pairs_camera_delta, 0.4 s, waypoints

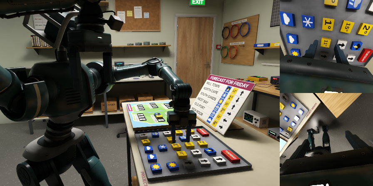R -116 -30 459, 2 98 22, -40 21 -89, 110. L 173 195 755, 2 98 22, 100 -3 4, 50. Base. Camera 433, -2 -98 -22

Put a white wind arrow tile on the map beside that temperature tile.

R: position x=+0 y=+0 z=+0 | L: position x=+11 y=+37 z=-74 rotation rx=-0.1 ry=+1.8 rz=+0.1
